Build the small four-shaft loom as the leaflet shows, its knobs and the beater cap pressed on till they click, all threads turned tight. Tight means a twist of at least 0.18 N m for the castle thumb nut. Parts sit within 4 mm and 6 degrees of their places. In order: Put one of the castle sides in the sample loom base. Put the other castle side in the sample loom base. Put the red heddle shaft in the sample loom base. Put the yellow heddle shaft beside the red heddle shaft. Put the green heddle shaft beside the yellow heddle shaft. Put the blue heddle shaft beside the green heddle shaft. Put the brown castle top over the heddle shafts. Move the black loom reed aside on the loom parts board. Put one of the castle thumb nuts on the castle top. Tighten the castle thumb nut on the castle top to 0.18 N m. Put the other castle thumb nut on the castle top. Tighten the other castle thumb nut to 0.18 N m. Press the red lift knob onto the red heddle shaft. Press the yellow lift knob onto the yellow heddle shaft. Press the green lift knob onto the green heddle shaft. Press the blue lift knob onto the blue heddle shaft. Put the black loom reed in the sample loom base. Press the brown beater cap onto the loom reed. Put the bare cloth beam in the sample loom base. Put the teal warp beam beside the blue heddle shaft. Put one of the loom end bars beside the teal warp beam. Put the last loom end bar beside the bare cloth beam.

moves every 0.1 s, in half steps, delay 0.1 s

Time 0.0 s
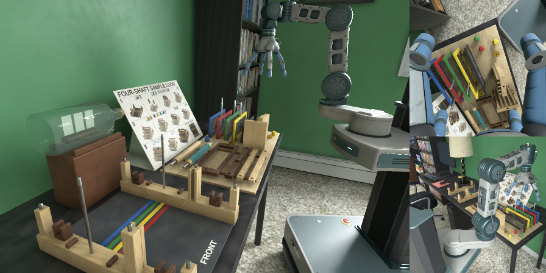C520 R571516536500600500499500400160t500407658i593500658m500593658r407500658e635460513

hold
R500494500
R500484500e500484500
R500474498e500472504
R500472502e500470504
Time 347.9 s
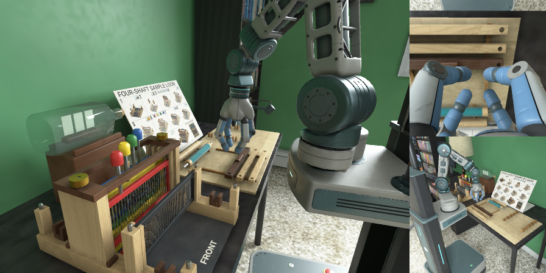C520 R527567429497600500407498463034t500473657i526500657m500527658r473500658e557454382

R530530563502500496500
R514530531
R503520510
R500508502
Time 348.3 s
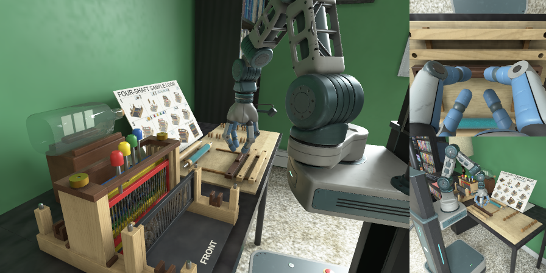C520 R533574442500600500407500462034t500473657i526500657m500527658r473500658e553457395

hold
hold
hold
R500514500
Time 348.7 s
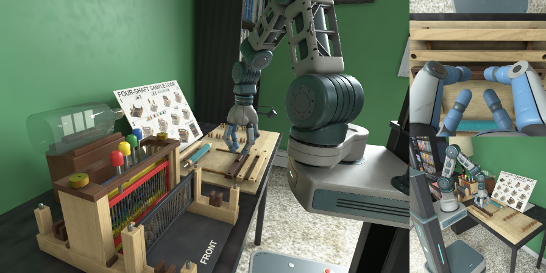C520 R533575442500600500407500462034t500473657i527500657m500527658r473500658e552458395

R500528498
R498534498
R498530498t500504500i496500500m500495500r505500500
R500518498
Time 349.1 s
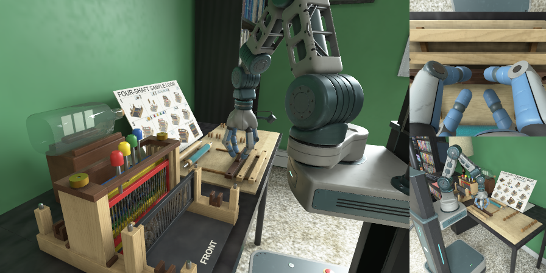C520 R533579442500600500407500462034t500473657i527500657m500527658r473500658e551459399

R500508500t500504500i496500500m500495500r505500500
Rt500499500i496500500r505500500
Rt500506497i490500496m500489495r511500495
Rt500520490i471500483m500470482r530500482
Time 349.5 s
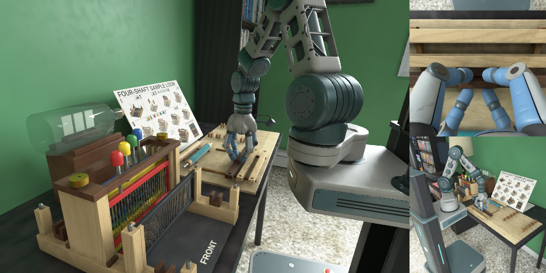C520 R533582442500600500407500462027t500477657i523500657m500523658r477500658e550460400

Rt500531480i457500466m500456465r544500465
Rt500534477i453500460m500452459r547500459
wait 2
R500484500
R500464498
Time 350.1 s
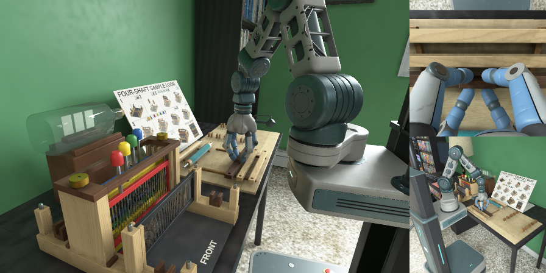C520 R533582442500600500407500462025t500477657i522500657m500521657r479500657e550460400

R499438494
R495420489
R489416479
R484422470
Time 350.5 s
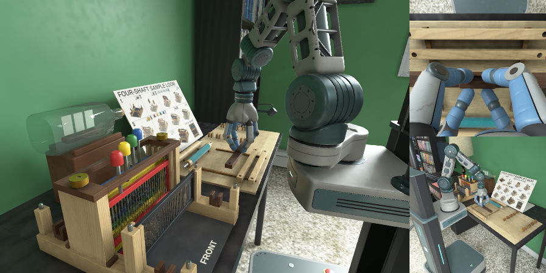C520 R533570441500600501407500462025t500477657i522500657m500521657r479500657e554456391

R477432458
R472444447
R466458435
R461468426
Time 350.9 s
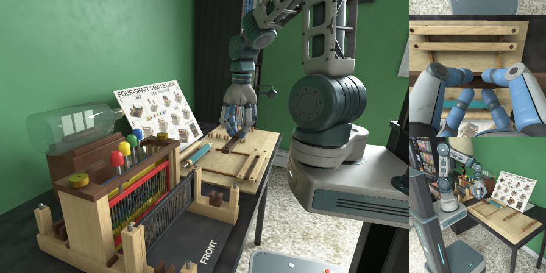C520 R528555432500600501407501463025t500477657i522500657m500521657r479500657e559453378

R454480417
R451488407
R448494401
R448494401
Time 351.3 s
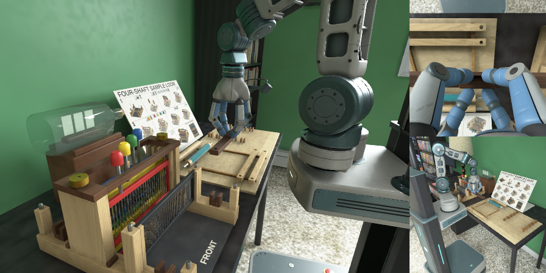C520 R519550415501600501407501463025t500477657i522500657m500521657r479500657e565452369

R448494401498500502500
R448494401
R446496402
R446496402
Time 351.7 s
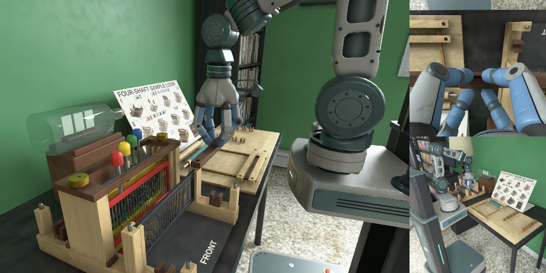C520 R508549394500600501407500463025t500477657i522500657m500521657r479500657e567452366

R446494402498500500500
R448494401e472512481
R448496401
R450496401
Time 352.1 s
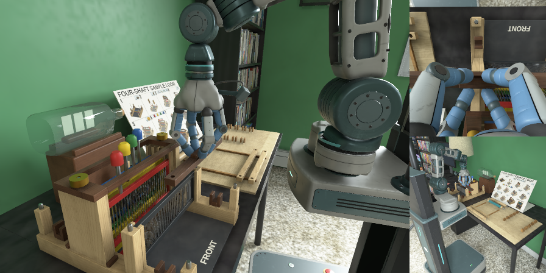C520 R496548373501600501407501463025t500477657i522500657m500521657r479500657e561454364

R449498409
R454502419
R470512447
R485520478
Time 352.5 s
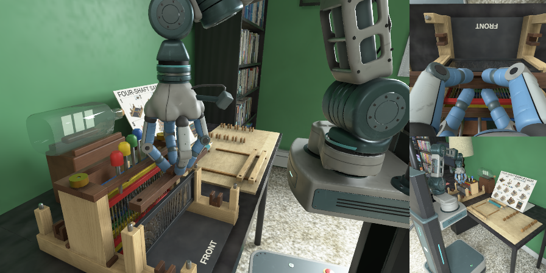C520 R486548353501600501407501463025t500477657i522500657m500521657r479500657e553457359

R496514496
hold
hold
R500500502
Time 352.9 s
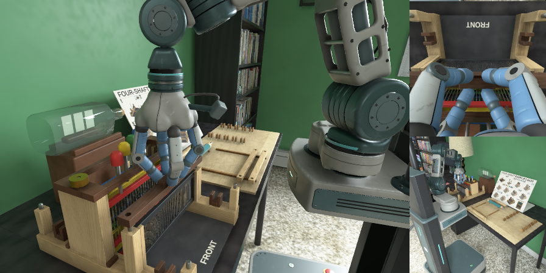C520 R484551350500600500407500463025t500477657i522500657m500521657r479500657e550458358

hold
R500502500
R500506500500500502500
R500510502502500504500
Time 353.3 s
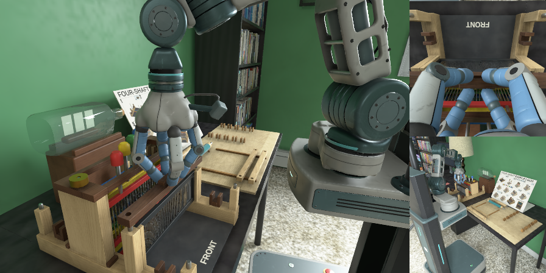C520 R484551350500600500407500463025t500477657i522500657m500521657r479500657e550458358

R500512502
R502512500
R500498500
hold
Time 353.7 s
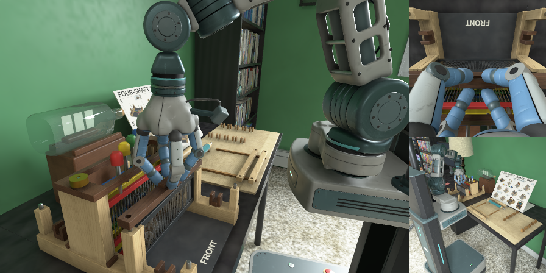C520 R484553350498600500407498463025t500477657i522500657m500521657r479500658e551458358

hold
R500500500
hold
hold
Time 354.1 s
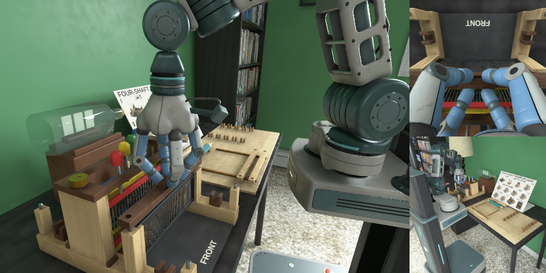C520 R484552350498600501407499463025t500477657i522500657m500521657r479500657e551458357

hold
R500498500
R502496500502498500500
R502494498
R502492498502498498500
R500494500502500498500
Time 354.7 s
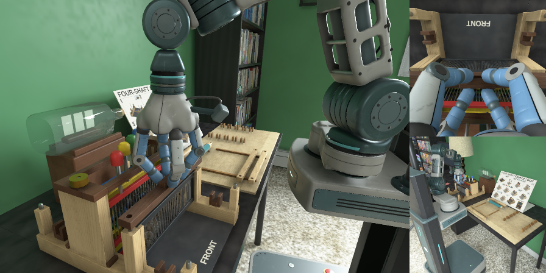C520 R484551350499600502408499462025t500477657i522500657m500521657r479500657e551458357

R500500500
R500506500
R500510500
R500512500
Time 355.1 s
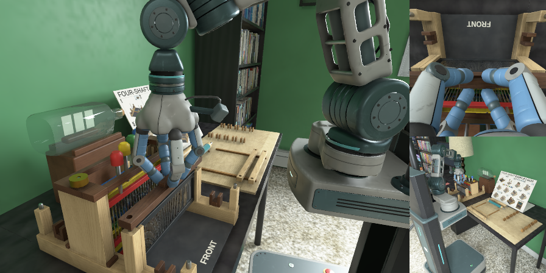C520 R484552350499600503408500462025t500477657i522500657m500521657r479500657e551458357

R500510500
R500510500
R500510502
hold
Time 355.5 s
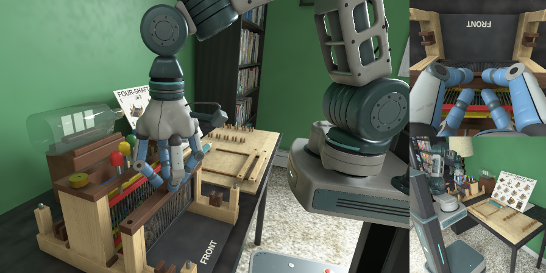C520 R484554350499600503407500462025t500477657i522500657m500521657r479500657e550459357

R500500500
hold
hold
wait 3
R500506500500500502500
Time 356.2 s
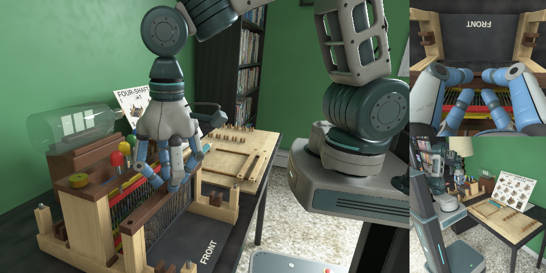C520 R484554350499600502407500462025t500477656i522500657m500521657r479500657e549459357

R500514500
R500520500
R500524500
R500526500
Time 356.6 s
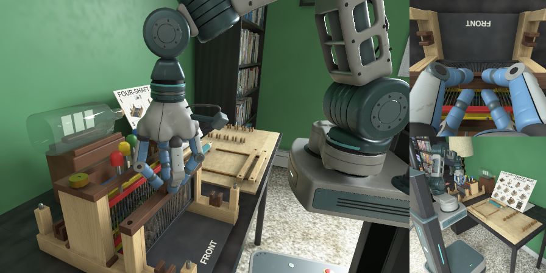C520 R484555350498600502407499462025t500478656i522500657m500522657r479500658e549459357

R498524500
R498524500502500500500
hold
hold
R500512500
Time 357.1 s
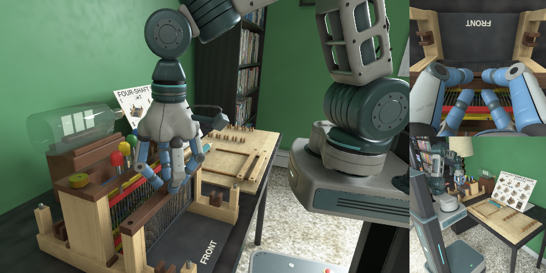C520 R484555350498600502407499462025t500478656i522500657m500522657r479500658e550459357

R500502502t500532478i454500462m500453460r547500460
R500500502t500524486i464500474m500463473r537500473
Rt500507496i487500492m500487491r513500491
Rt500493501i506500500m500507499r493500499
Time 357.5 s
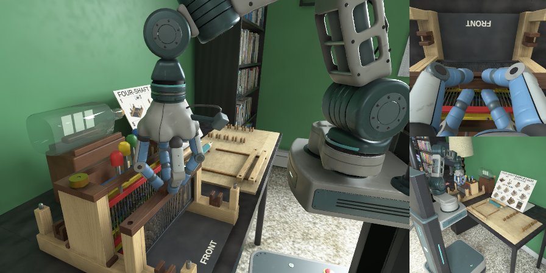C520 R484555350498600502407499462025t500478656i522500657m500522657r479500658e550459357

Rt500491501i509500501m500510500r490500500
Rt500490502i511500501m500511501r489500501
Rt500495501i508500501m500507501
Rt500499501i502500501m500502501r498500501
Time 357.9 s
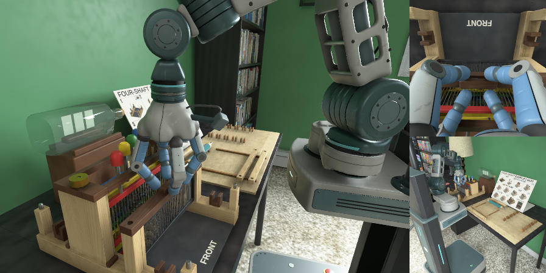C520 R484555350498600502407499462041t500470657i529500657m500530657r471500657e550459357

Rt500501500i499500500m500499500
Rr501500500
R500498500i499500500m500499500
hold
R500496500
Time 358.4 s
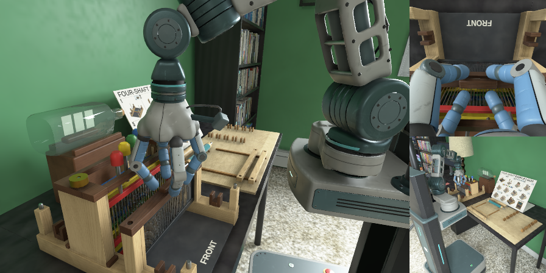C520 R484555350498600503407499462043t500469657i531500657m500531657r469500658e550459357

R500484500
R500466502
R501444508
R500428518
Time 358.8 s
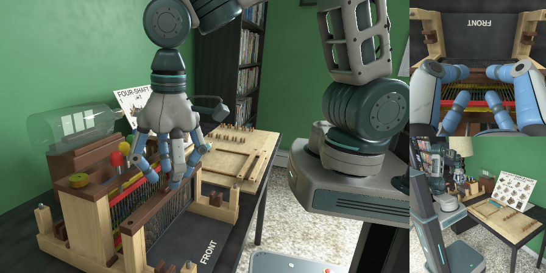C520 R484550350498600503407499462043t500469657i531500658m500531657r469500657e551458357

R500430534
R500444548
R500462566
R499478581
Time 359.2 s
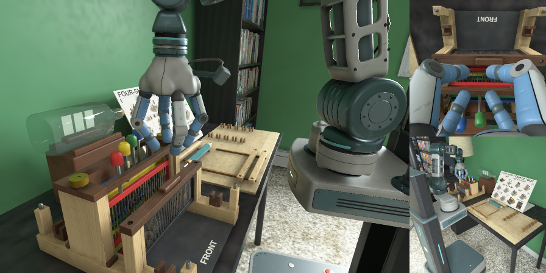C520 R484536358498600502407499462043t500469657i531500658m500531657r469500657e556455360

R499494597
R500504607500500498500t500499500i501500500m500501500r499500500
R499510613
R499512613
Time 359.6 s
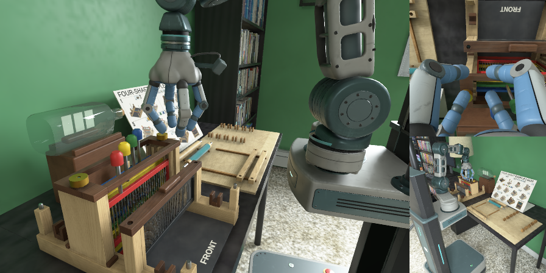C520 R484535379498600502408499462044t500469657i531500658m500531657r469500657e556454366

R499512613500502500500
R501510613t500499500i501500500m500501500r499500500
R501512613500500500500e468508538
R499512611e464512540
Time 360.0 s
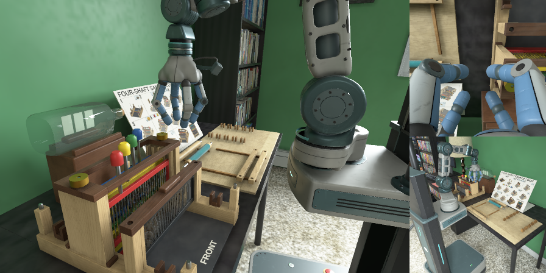C520 R485537403499600501407499463045t500468657i532500658m500532657r468500657e551454374

R499512611
R499512613i501500500m500501500r499500500
R499512611500502498500
R500514607
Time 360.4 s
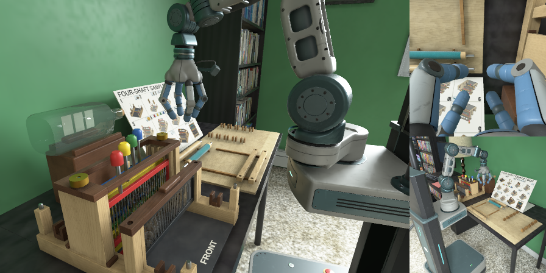C520 R485540427499600501407499462047t500467657i533500658m500533657r467500658e543456384

R500522601
R501530593t500499500i501500500m500501500
R499538579
R500544566
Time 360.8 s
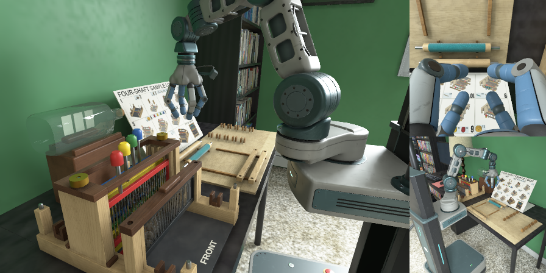C520 R485545448500600500407500463048t500467657i534500658m500534657r467500658e536459398

R500546552
R501544540
R500544530
R499548524
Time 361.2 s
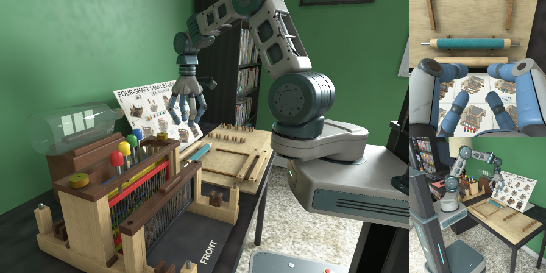C520 R485555458500600500407500463049t500466658i534500658m500534657r467500658e531463407

R500554520
R500556516e484524522
R499560512e484528520
R499560508e484526520
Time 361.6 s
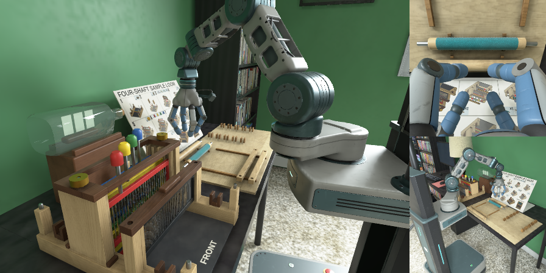C520 R485567462500600500407500463049t500466658i534500658m500534657r467500658e527467413

R500554504e486520518
R500542502e489518511
R500522500
hold
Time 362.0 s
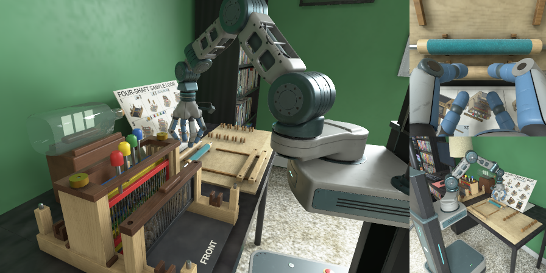C520 R485577463500600500407500463049t500466658i534500658m500534657r467500658e524472417

hold
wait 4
R500500498
hold
hold
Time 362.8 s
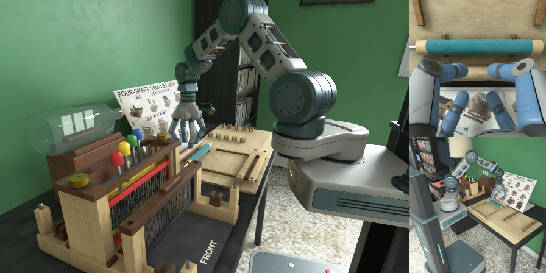C520 R485577463499600501407500463049t500466658i534500658m500534657r467500658e524472417

hold
R500502500
R500506500
R502510498
R502512498498500498500
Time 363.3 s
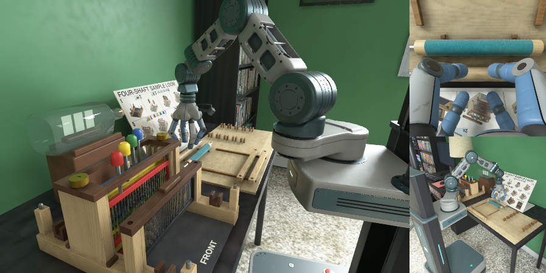C520 R485578463499600501407500463049t500466658i534500658m500534657r467500658e524472417

R500512498
R500512500
R500512500
R500512500
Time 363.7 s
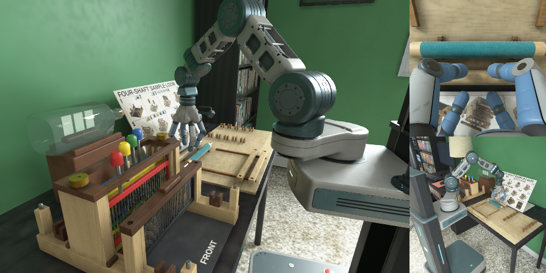C520 R485581462500600500407500463049t500466658i534500658m500534657r467500658e523474418

R500512500
R500510500
R500510500
R500510500
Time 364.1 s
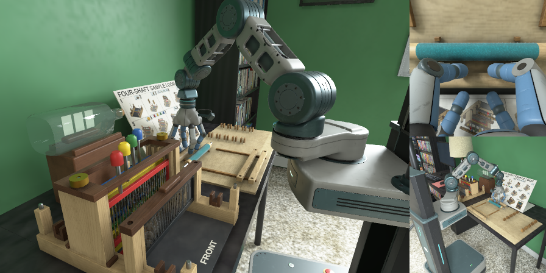C520 R485583462500600500407500463049t500466658i534500658m500534657r467500658e523475419

R500512500
R500512500
R500512500
R500508500
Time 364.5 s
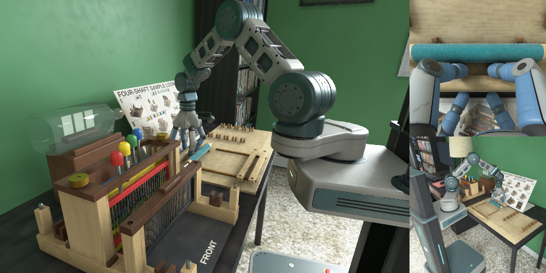C520 R485586462500600500407500463049t500466658i534500658m500534657r467500658e522476419

hold
hold
Rt500505500i494500500m500495500r505500500
hold
Rt500505500i494500500m500495500r505500500
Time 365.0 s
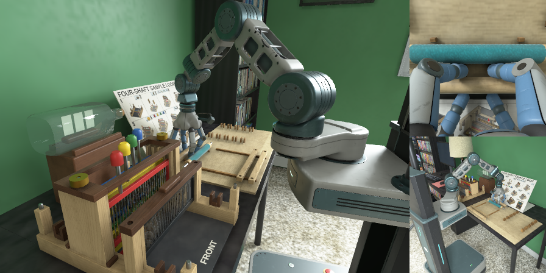C520 R485586462500600500407500463047t500467658i533500658m500533657r467500658e522476420

Rt500500499i499500500m500495500r501500500
Rt500509496i485500494m500486495r514500494
Rt500523489i466500481m500467482r534500481
Rt500533481i452500465m500453466r548500466
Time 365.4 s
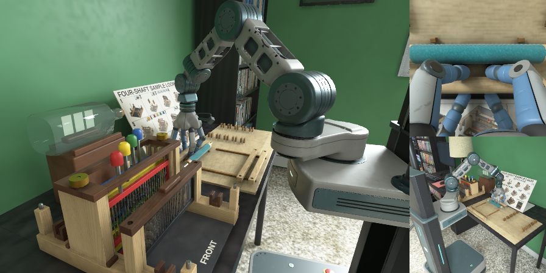C520 R485586462500600500407500463039t500471657i529500658m500529658r471500657e522476420

Rt500533480i452500463m500453464r548500464
Rt500527485i458500472m500459472r541500472
Rt500525487i461500475m500462475r539500475
Rt500528484i457500470m500457470r543500470
Rt500531481i453500464m500454464r547500464
Rt500532481m500453464
hold
R500486500
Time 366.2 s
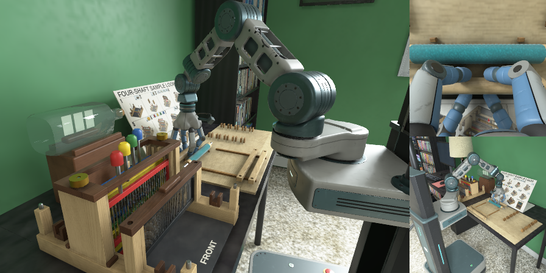C520 R485587462500600500407500463034t500474656i526500656m500526657r474500656e522476420

R500470500
R502442500
R502414498
R501400492
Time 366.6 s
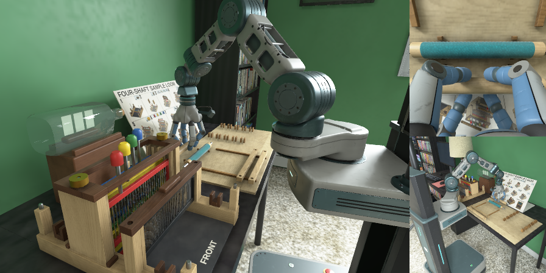C520 R485578462500600500407500463033t500474656i526500656m500526657r474500656e523473418

R502402484
R503410477
R505416471
R504426463
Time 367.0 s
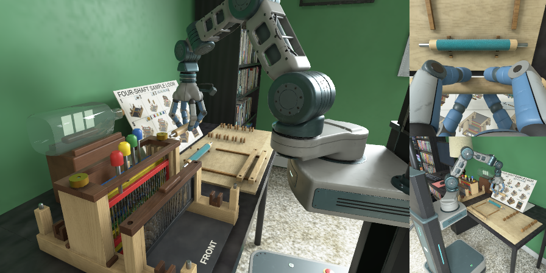C520 R486557459500600500407500463033t500474656i526500656m500526657r474500656e529464410

R505434457
R508442451500500502500
R510448445500500504500
R511456436503500508500
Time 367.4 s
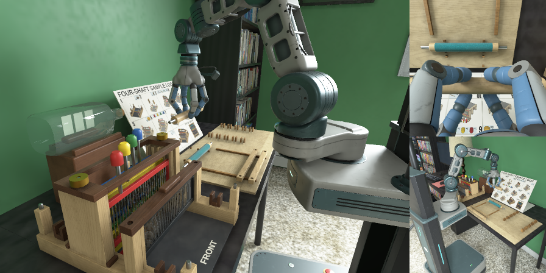C520 R487544449499600501407499463033t500474656i526500656m500526657r474500656e535459401

R512464428503498510500
R513472422503500510500
R512480416503500508500
R513488408503500508500
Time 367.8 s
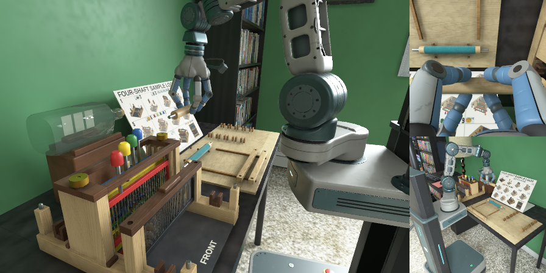C520 R489537433492600503407494463033t500474656i526500656m500526657r474500656e546454387

R515496402503500510500
R518502395503500510500
R517508391503500510500
R519512387503500510500t500531482m500453463
